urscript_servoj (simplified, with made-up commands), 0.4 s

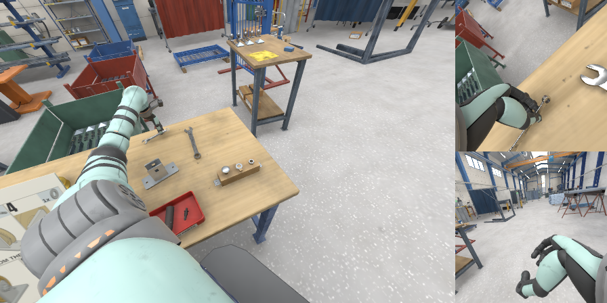R joints 38 81 -33 130 49 -65 149, 519 -251 175, 50 60 -62, 77 -64 0, 17, tips 14 19 91, 14 60 91, 5 36 62. L joints 14 64 27 61 85 -114 68, 356 689 34, -16 -43 -89, -40 -79 45, 0, tips 14 -34 104, 21 -44 105, 5 -42 105. Torso joints 248. Base. Head 37 43. Camera 120 51 511, 50 44 -75, 60 -80 -7
right: servoj([0.6554, 1.4200, -0.5704, 2.2770, 0.8500, -1.1422, 2.5976])
right: rq_move(201)
right: set_thumb([0.014, 0.019, 0.091])
right: set_index([0.014, 0.060, 0.091])
right: set_middle([0.005, 0.036, 0.062])
left: servoj([0.2506, 1.1198, 0.4656, 1.0622, 1.4878, -1.9944, 1.1784])
left: rq_move(255)
left: set_thumb([0.014, -0.034, 0.104])
left: set_index([0.021, -0.044, 0.105])
left: set_middle([0.005, -0.042, 0.105])
set_torso([0.248])
set_base([0.000, 0.000, 0.0000])
set_head([0.6480, 0.7510])

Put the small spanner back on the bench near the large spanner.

right: rq_move(200)
right: set_thumb([0.014, 0.018, 0.091])
right: set_middle([0.005, 0.037, 0.062])
left: servoj([0.2335, 1.0998, 0.4625, 1.0594, 1.4520, -1.9461, 1.1432])
left: set_thumb([0.018, -0.065, 0.085])
left: set_index([0.017, -0.031, 0.098])
left: set_middle([0.004, -0.027, 0.095])
